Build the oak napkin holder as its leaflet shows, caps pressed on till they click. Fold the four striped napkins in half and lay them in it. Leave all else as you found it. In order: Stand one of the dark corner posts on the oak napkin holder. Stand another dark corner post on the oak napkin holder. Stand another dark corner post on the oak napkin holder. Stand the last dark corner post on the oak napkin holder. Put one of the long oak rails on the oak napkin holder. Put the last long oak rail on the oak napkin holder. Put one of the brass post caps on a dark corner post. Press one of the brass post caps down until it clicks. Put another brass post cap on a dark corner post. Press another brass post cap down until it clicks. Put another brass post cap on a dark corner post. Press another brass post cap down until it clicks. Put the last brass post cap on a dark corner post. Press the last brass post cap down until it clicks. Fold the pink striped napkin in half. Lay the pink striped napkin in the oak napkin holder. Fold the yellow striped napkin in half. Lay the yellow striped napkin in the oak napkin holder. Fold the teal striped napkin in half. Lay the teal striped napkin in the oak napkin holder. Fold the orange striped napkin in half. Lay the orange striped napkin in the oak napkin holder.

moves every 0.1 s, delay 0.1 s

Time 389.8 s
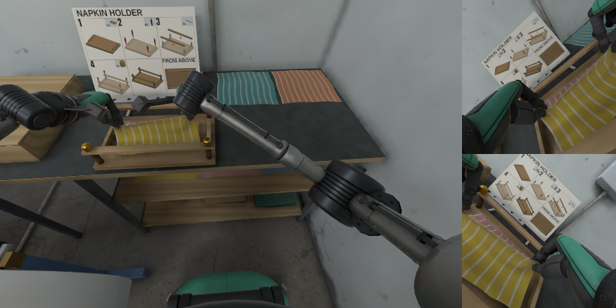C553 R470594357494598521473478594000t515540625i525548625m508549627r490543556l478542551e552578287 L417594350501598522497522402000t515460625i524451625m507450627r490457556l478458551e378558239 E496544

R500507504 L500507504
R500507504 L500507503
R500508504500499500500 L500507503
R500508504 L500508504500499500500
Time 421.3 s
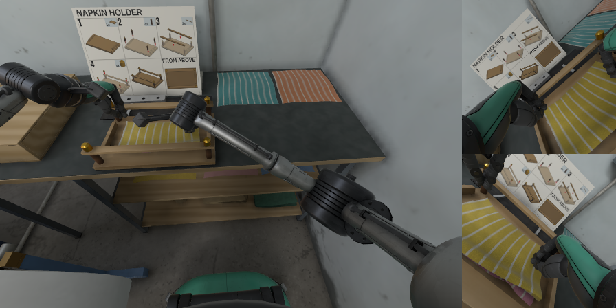C553 R468606354497599513478486597000t515548623i525550625m505549624r490543556l478542551e549581284 L418592356502599514491514401000t514456623i525450626m505449626r490458560l478459555e383561249 E496544

R500482503t502514494i496491496 Lm500501499
R500479504t501507497i497494498m500496498r499501498l500501498
R499477504t499498500i499499499m501500500
R499477504t499497500i499498499m500501500r500499501l501499501
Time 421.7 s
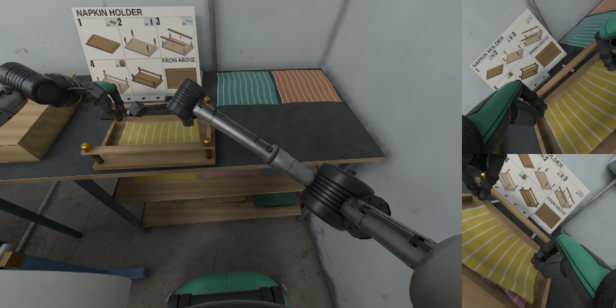C553 R468599355497599513478486597000t515547623i525551626m505549624r490544556l478542551e548579286 L418592356502599514491514401000t515456623i525450626m505449625r490458560l478459555e383561249 E496544

R499482503r500498504l501498504
R500486503i499498500m499500500
R501493501r500499503l501499503
Rr500499502
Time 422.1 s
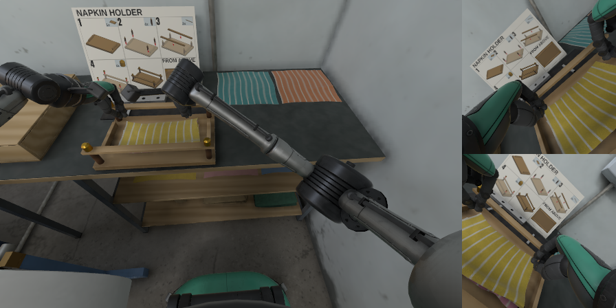C553 R468592356497599513478486597000t515545623i525551626m505550625r490542558l478541553e546575288 L418592356502599514491514401000t515456623i525450626m505449625r490458560l478459555e383561249 E496544

hold
R500500500l500500501
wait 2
R500504499 L500504498
R500509499 L501509496e497498495
